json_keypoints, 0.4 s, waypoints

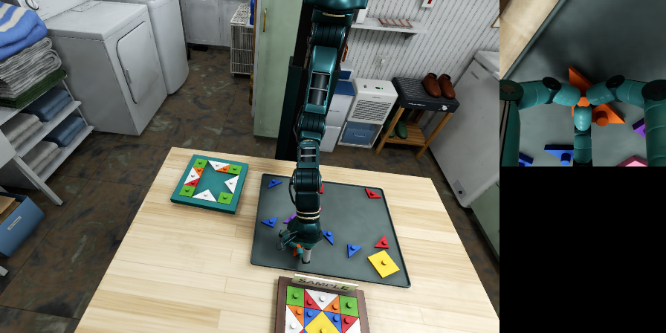R 693 -12 13, 0 0 -100, -96 -27 0, 9, tips 0 -12 136, 11 7 136, -11 6 136. Base. Camera 1057 -128 732, -68 -9 -73, -17 99 4
{"arm": {"points": [692.7, -11.7, 132.6, 706.7, -7.8, 12.6, 679.2, -15.5, 12.6], "thumb": [0.0, -11.7, 135.5], "index": [11.5, 6.6, 135.7], "middle": [-11.1, 6.4, 135.9]}, "base": [0.0, 0.0, 0.000]}

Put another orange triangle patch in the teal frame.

{"arm": {"points": [692.0, -23.8, 167.1, 701.9, -21.0, 47.1, 682.7, -26.4, 47.1], "thumb": [0.0, 0.5, 125.9], "index": [-6.0, -3.1, 120.7], "middle": [7.1, -3.9, 119.9]}}
